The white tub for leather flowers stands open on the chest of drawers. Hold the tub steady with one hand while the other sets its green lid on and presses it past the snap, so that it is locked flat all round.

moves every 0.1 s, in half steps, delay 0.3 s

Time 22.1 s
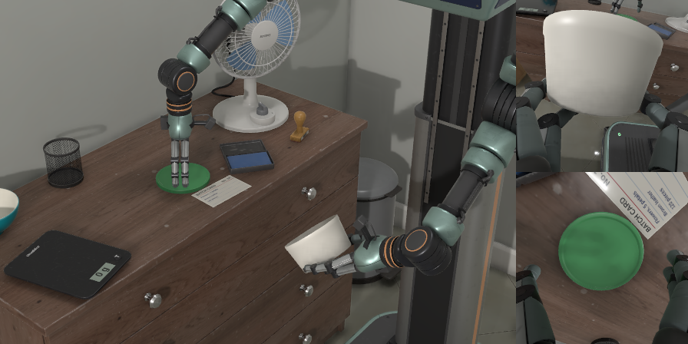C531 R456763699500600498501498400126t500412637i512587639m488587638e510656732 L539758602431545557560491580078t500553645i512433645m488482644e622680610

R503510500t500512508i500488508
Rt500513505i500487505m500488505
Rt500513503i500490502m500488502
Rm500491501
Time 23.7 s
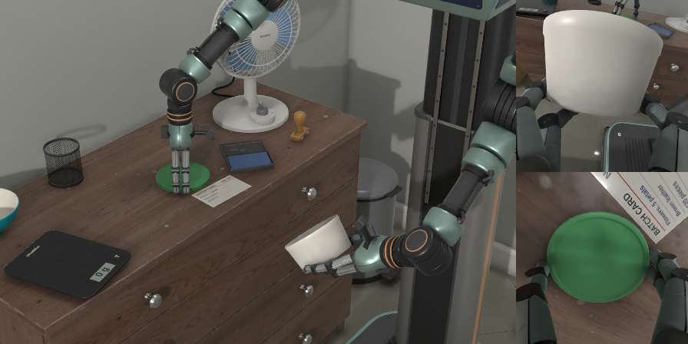C531 R456769699500600498501498400126t500422644i512566647m488567646e511660728 L539758601431545557560491580078t500553645i512433645m488482644e622680610

R508452494
R512456489
R511464486
R509476489
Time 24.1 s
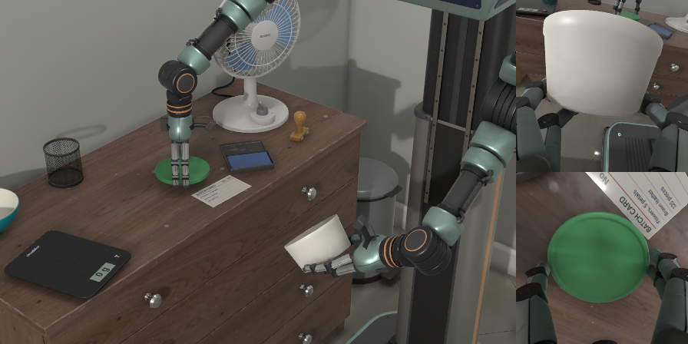C531 R457763698500600497501497400126t500422644i512566647m488567646e511656732 L539758602431545557560491580078t500553645i512433645m488482644e622680610

R507484495
R505490497
Rt500507503
R503498500
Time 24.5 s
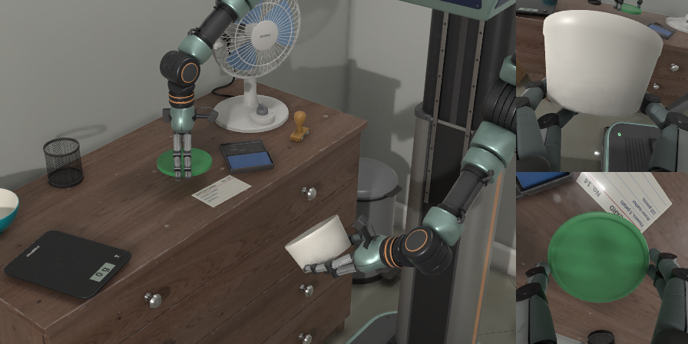C531 R458757696500600497501497400126t500422644i512567647m488567646e509651737 L539758602431545557560491580078t500553645i512433645m488482644e622680610

hold
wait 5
R507494495
R510490490
R518484478
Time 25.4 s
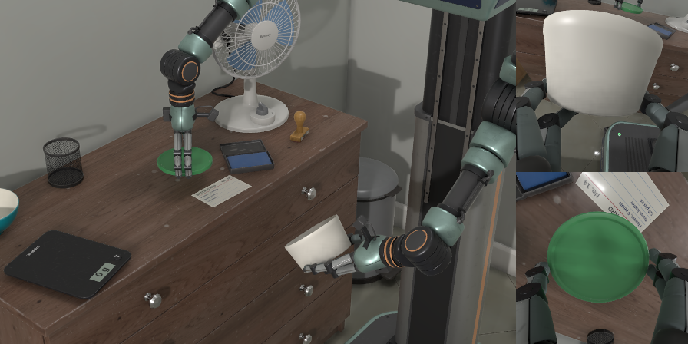C531 R459756696500600497501497400126t500422644i512566647m488566646e509650737 L539758602431545557560491580078t500553645i512433645m488482644e622680610

R527478468498498499500
R537472452494494498500
R544470443493490496500
R553472432487484494500
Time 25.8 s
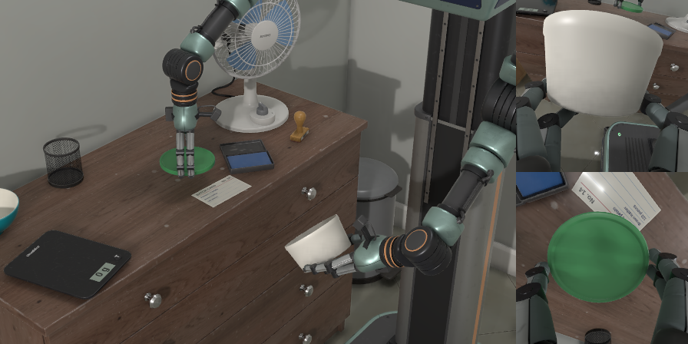C531 R461754693500600497501497400126t500422644i512566647m488566646e509650738 L539758602431545557560491580078t500553645i512433645m488482644e622680610

R558472426481478492500
R561474423478474489500
R561476420478472489500
R559478419478472489500t500507503m500492502
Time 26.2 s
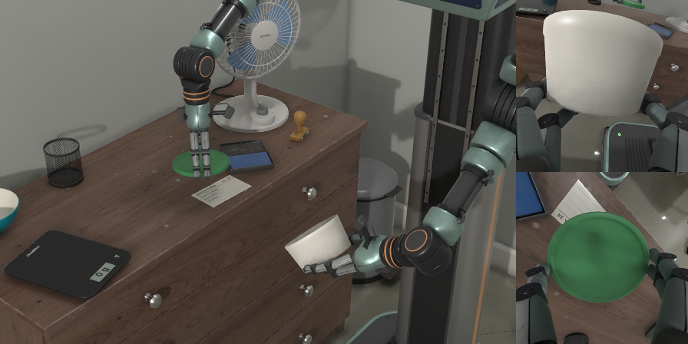C531 R471749680504599490510489401126t500422644i512566647m488566646e511649739 L539758602431545557560491580078t500553645i512433645m488482644e622680610

R561478420478472489500
R561480420478472489500
R560478418476472491500
R561480420476472491500
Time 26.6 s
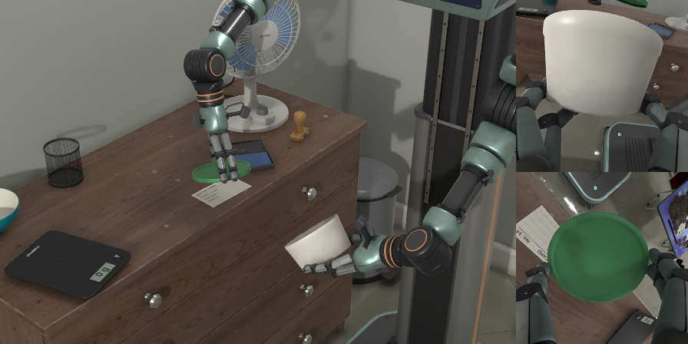C531 R482744665514596477525475407126t500421644i512566647m488566646e515654737 L539758602431545557560491580078t500553645i512433645m488482644e622680610

R561480420478474489500
R560480418478474489500
R560480418478472489500 Li500540501m500499501
R561484420478472489500
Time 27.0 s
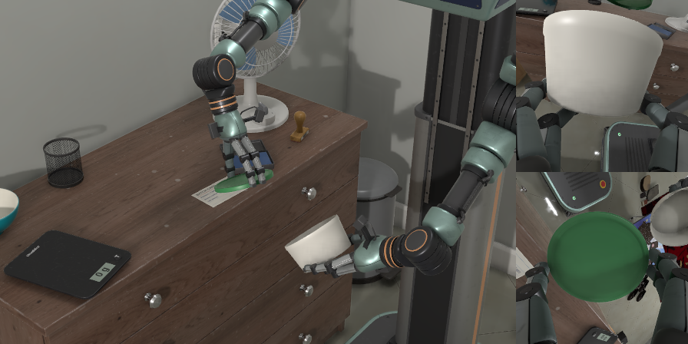C531 R496740647528590465542456421126t500421644i512566647m488566646e522663731 L539758602431545557560491580078t500553645i512433645m488482644e622680610

R561486420478474489500
R561490423481476492500
R561496426482478493500
R556508435488486495500
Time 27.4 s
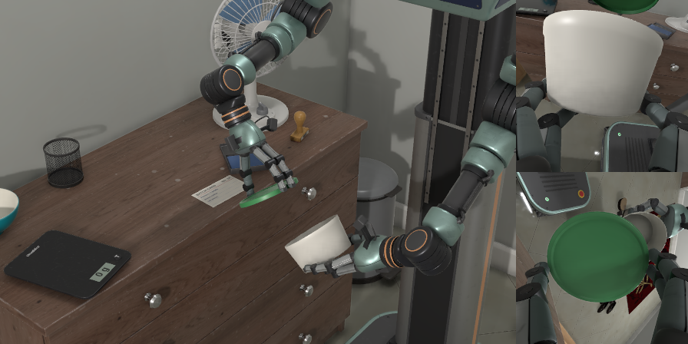C531 R509736629542580459552441439126t500421644i512566647m488566646e530672718 L539758601431545557560491580078t500553645i512433645m488482645e622680610

R550516446493492496500
R540522461
R529524475
R520520485
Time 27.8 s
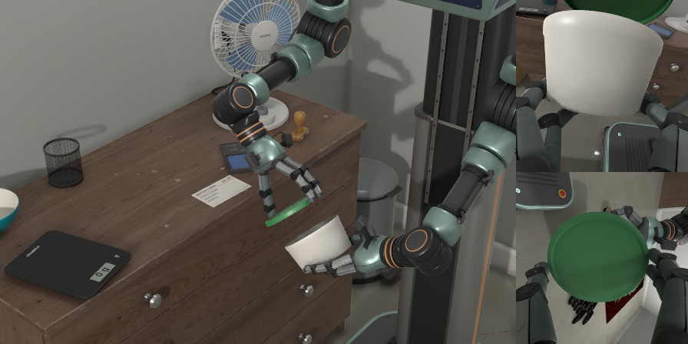C531 R522737615552574456556432453126t500421644i512566647m488566646e540678702 L539758601431545557560491580078t500553645i512433645m488482645e622680610

R511512493
R507504498
hold
hold
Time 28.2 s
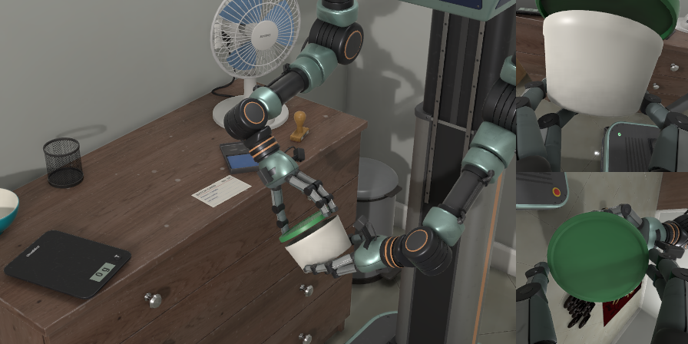C531 R527741609552573456556432454126t500421644i512566647m488566646e546680695 L539758601431545557560491580078t500553645i512433645m488482645e622680610

hold
hold
hold
R500500503
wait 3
R504500498505500507500
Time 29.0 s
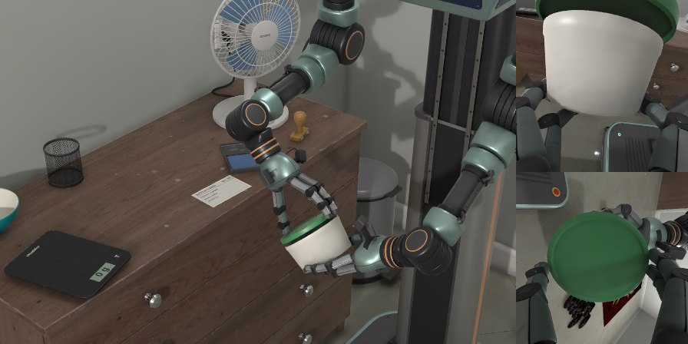C531 R528742609552573456556432453126t500421644i512566647m488566646e546680694 L539758601431545557560491580078t500553645i512433645m488482645e622680610

R508502494511500512500
R509504492510500510500
R508506494505500507500
R503506500
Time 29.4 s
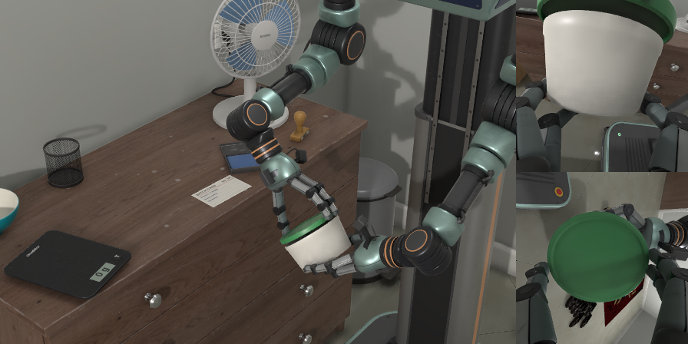C531 R528742609550576458558435452126t500421644i512566647m488566646e547680694 L539758601431545557560491580078t500553645i512433645m488482645e622680610

R499508504498500499500
R498508506497500495500
R499508502495500493500
R501508498494500495500
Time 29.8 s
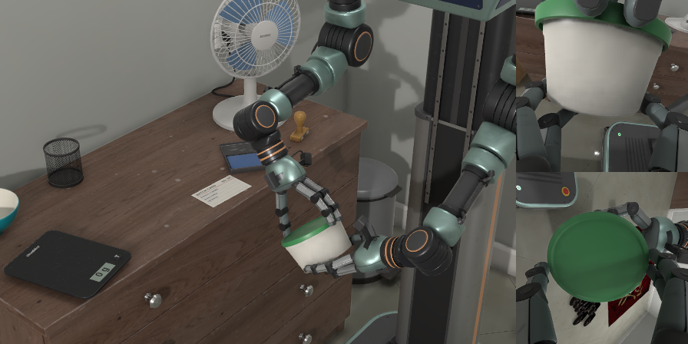C531 R529744608547579461561439450126t500421644i512566647m488566646e551680691 L539758601431545557560491580078t500553645i512433645m488482645e622680610

R504506498494500495500
R507502498 Li500539501
R507502498498500499500
R504498501
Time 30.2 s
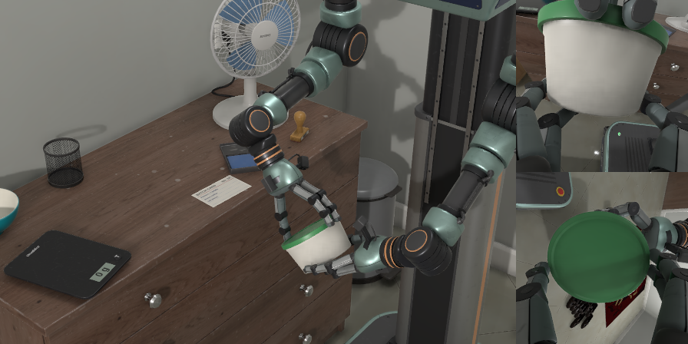C531 R528745608551575458558434452126t500422644i512567647m488567646e548680692 L539758601431545557560490580078t500553645i512433645m488482645e622680610

R500496503
hold
Li500540501
hold
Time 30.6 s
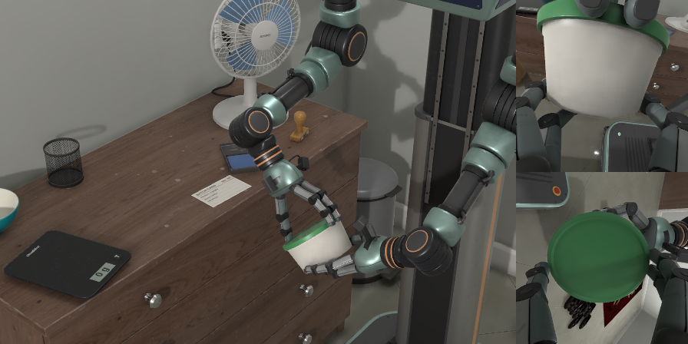C531 R529745608552574457557433453126t500422644i512567647m488567646e548680692 L539758601431545557560490580078t500553645i512433645m488482645e622680610

hold
R502502501t500503501i500497500m500496501
Rt500501500i500500501m500500501
R502502501t500498499i500502500m500502500
Rt500497498i500503500m500502500
Rt500496498i500503500m500503500
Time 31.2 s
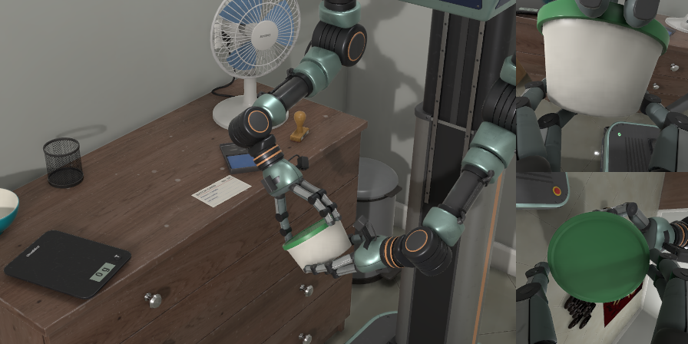C531 R529745608552574457557432453126t500421644i512567646m488567646e547680692 L539758601431545557560490580078t500553645i512433645m488482645e622680610

Rt500494497i500509498m500510498
Rt500499499
Rt500503501i500506498
hold
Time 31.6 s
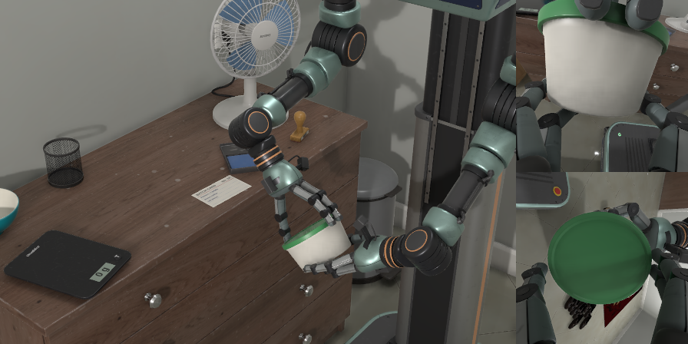C531 R529746608552574457557433453126t500418642i512571646m488571646e547680692 L539758601431545557560491580078t500553645i512433645m488482645e622680610

R500498503
R495490506t500501501m500499500
R488482511t500507503i500496502m500495503
R484482510t500513503i500489503m500488503
R485488506i500489502m500488502
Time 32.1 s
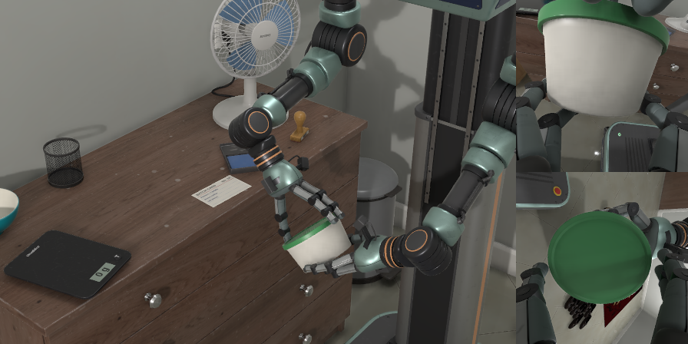C531 R529746608552574457557433453126t500420642i512578644m488579644e547680692 L539758601431545557560491580078t500553645i512433645m488482645e622680610

R490494502i500490501m500489501
Ri500488500m500489500
Rt500508500i500495500m500496500
Ri500495500m500496500
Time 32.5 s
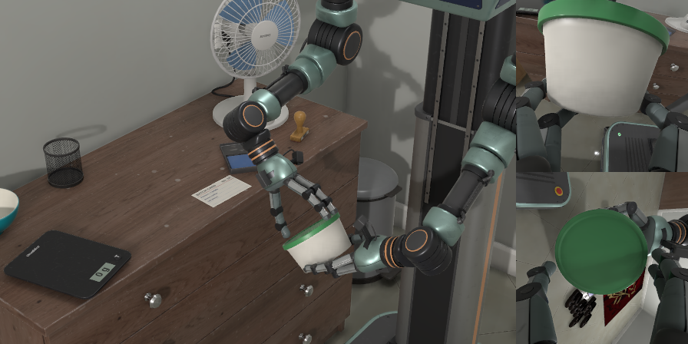C531 R526743610552574457557433453121t500431646i512570647m488569647e545680694 L539758602431545557560491580078t500553645i512433645m488482645e622680610

R503500500t500500501m500499500
R503502500499502502500t500500501i500494500m500495500
R505504497t500501500i500498500m500498500
R509508495500500500500t500504499
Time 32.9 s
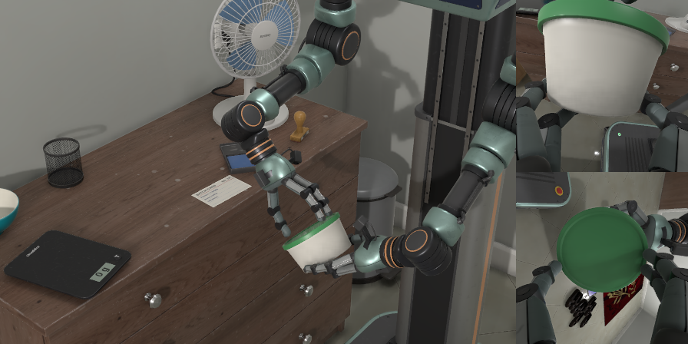C531 R525743610552574457557433453105t500438646i512561647m488561647e544680694 L539758601431545557560491580078t500553645i512433645m488482645e622680610

R512514492i500499500m500499500
R516520490t500506501i500495501m500494501
R519524487t500511501i500490501m500490501 Li500538502m500501500
R521526487t500509501i500491501m500490501
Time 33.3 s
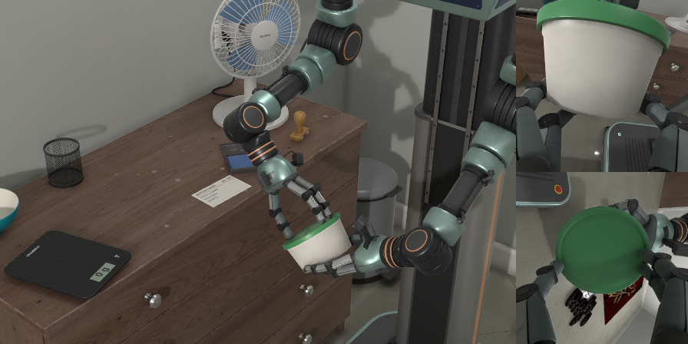C531 R526744609551574456557433453102t500439646i512557647m488558647e545680694 L539758601431545557560491580078t500553645i512433645m488482645e622680610

R523528485t500507501i500492501m500492501 Lt500475499i500531503m500507497
R524528486t500505501i500494501m500495501
R522524489t500503501i500496501m500497501
R519520493t500501501i500497501m500498501
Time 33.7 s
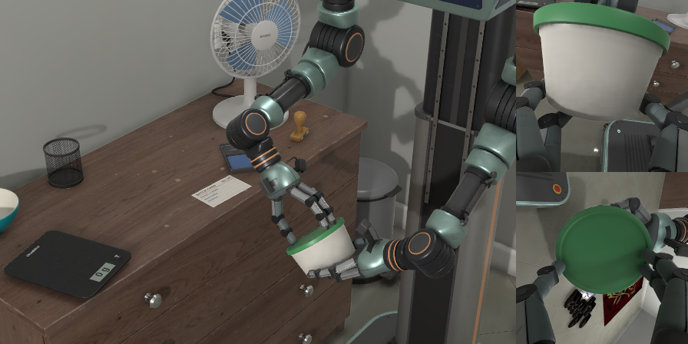C531 R528746607551574456557433453099t500442646i512558646m488558646e546680691 L541760600432547556559490580078t500553645i512433645m488482645e623680609

R511508499i500498501m500499500
R505498507t500500501
R498488512i500499501
R494484516t500499500m500501501
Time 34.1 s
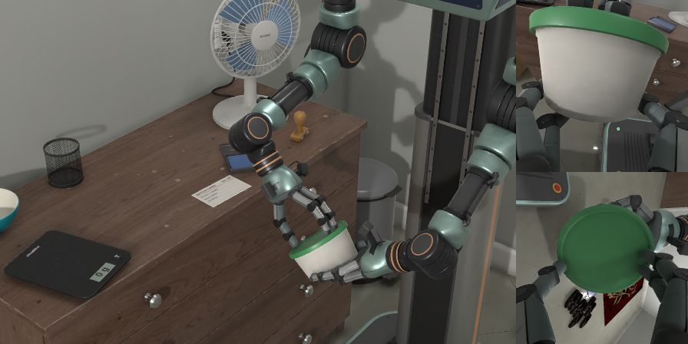C531 R528748606551574456557433453098t500443645i512558646m488557646e547680690 L542761600432548556558489580078t500551646i512430644m488480645e624680609

R496484515t500494500i500506500m500507500
R497486510t500484498i500517498m500517498 Lt500476498m500504499
Rt500479496i500521496m500521496
R499496502i500519495m500519495
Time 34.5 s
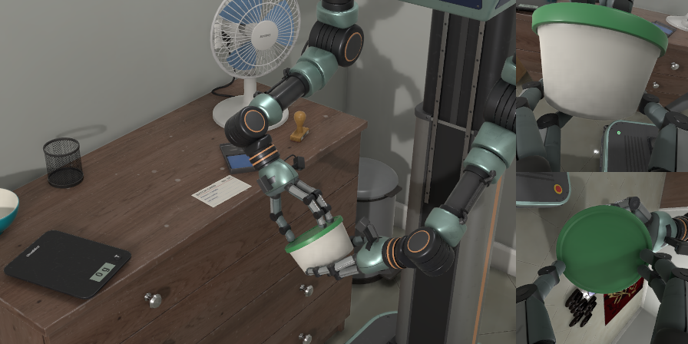C531 R526745608551574456557433453098t500441646i512557647m488556646e545680693 L540758601431546557559490580077t500551646i512431644m488483644e623680610

hold
Rt500495498
Rt500495498
Rt500498499i500501500m500501500
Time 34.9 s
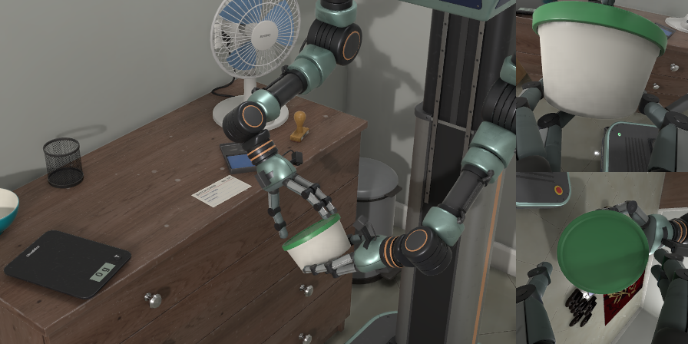C531 R526743609551574456557433453126t500422643i512577644m488577644e545680694 L539758601431545557560491580076t500551646i512431644m488484643e622680610

Li500534503m500502499
hold
R503500500497502500500
R507502498
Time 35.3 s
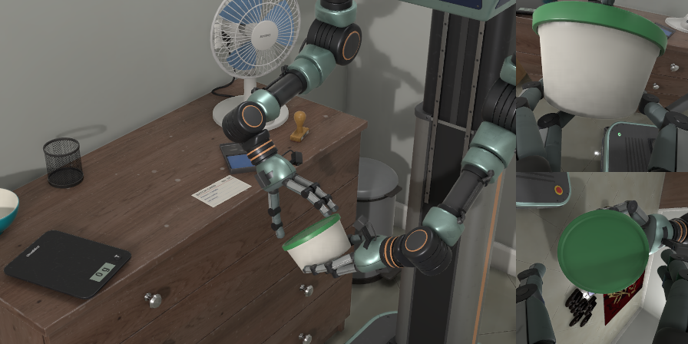C531 R525743609551574456557433453126t500417641i512582642m488582642e545680694 L539758601431545557560491580076t500551646i512431644m488484643e622680610

R511508496496504499500
R514510493491504498500
R516512493491506498500
R516512493491506498500t500504503i500496503m500496503
R512508495493504499500t500512505i500488505m500488505 Li500533503m500501500
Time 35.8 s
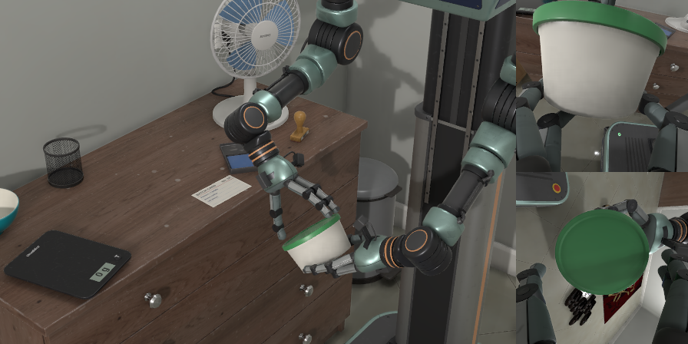C531 R526744609551573454556432453126t500417641i512582642m488582642e546680694 L539758601431545557560491580076t500551646i512431644m488484643e622680610

R508504496t500512504i500488504m500487504
R504502498t500510502i500488502m500488502
R503500500498500499500t500493497i500493501m500493501
Rt500495499i500497502m500497502
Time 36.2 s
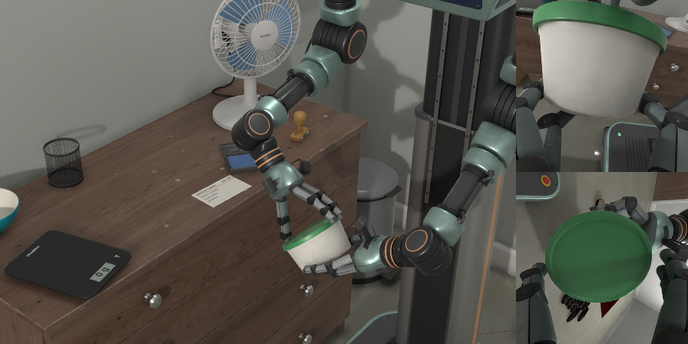C531 R529746607550569448553428456126t500421643i512579644m488579644e548680695 L539758601431545557560491580076t500551646i512431644m488484643e622680610

Rt500502502i500496503m500495503
Rt500509503i500491503m500491503
Rt500509504
Rt500512505i500486502m500486502
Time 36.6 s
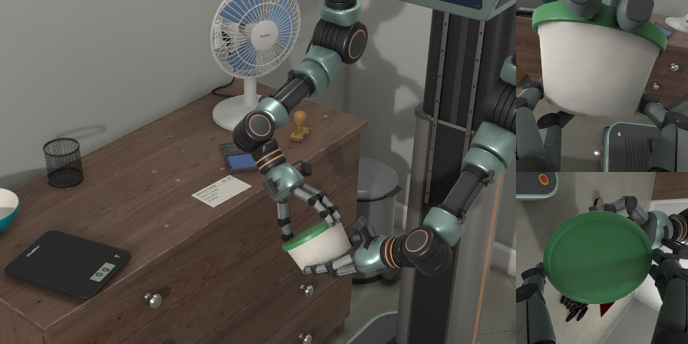C531 R529747607550568447553427456126t500421643i512570646m488570646e548680695 L539758601431545557560490580076t500550646i512430644m488484643e622680610

hold
R500498503
R499496502i500489502
R500496503
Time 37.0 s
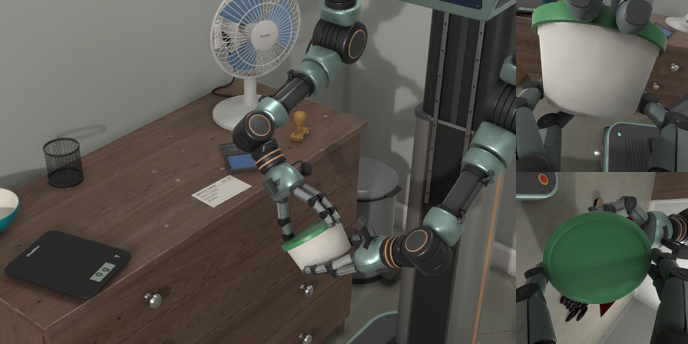C531 R529747607550568447553427456126t500423644i512568647m488568647e548680695 L539758601431545557560490580076t500550646i512430644m488484643e622680610

hold
hold
hold
L502498501t500488500i500517503m500501500
Lt500501500i500500501m500501500
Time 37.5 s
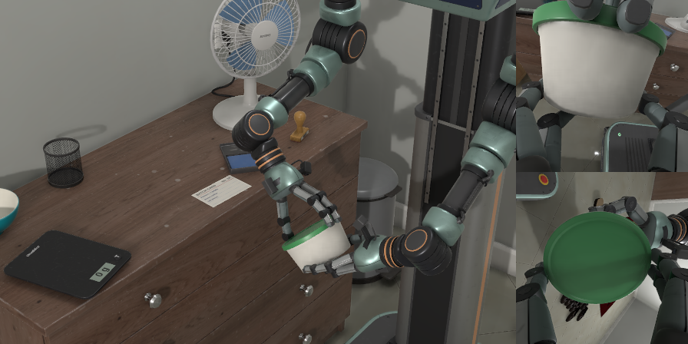C531 R529746607550569447553427456126t500422644i512567647m488568646e548680695 L539758602431545557560491580076t500551646i512430644m488484643e622680610

Lt500502500i500499500m500498500
Lt500502500i500498500m500497500
Lt500503500i500497500m500495500
Lt500506500i500494501m500485502
Lt500514500i500497502m500466503
Lt500520500i500500502m500453503
Lt500514501i500503502m500461502
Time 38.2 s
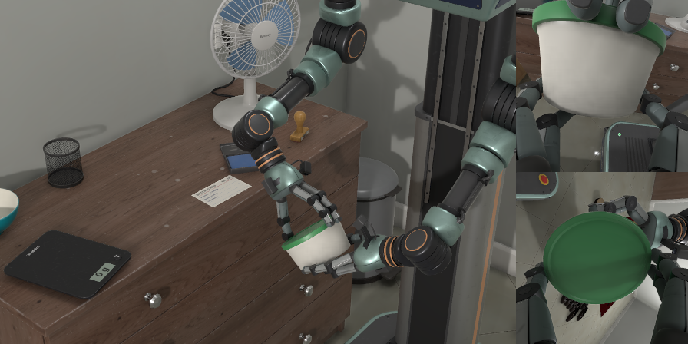C531 R529746607550569447553427456126t500422644i512567647m488568646e548680695 L539758602431545557560491580082t500554646i512427644m488482643e622680610

Li500503501
Lt500504499m500488498
Lt500501499
R500498500 Lt500501499
